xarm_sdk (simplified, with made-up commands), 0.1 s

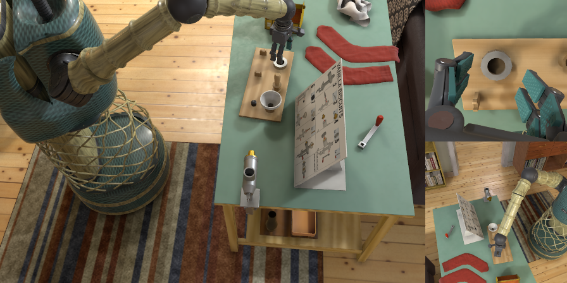R 877 -117 88, 0 -1 -100, -71 -70 1, 74. Base. Camera 416 -1280 1489, 5 51 -86, 97 -25 -9
arm.set_servo_cartesian([877.3, -117.3, 88.2, 179.4, -0.3, -45.2])
arm.set_gripper_position(558)
base.move(0.0, 0.0, 0.0)

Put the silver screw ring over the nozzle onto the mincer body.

arm.set_servo_cartesian([876.7, -117.6, 69.4, 179.4, -0.3, -45.2])
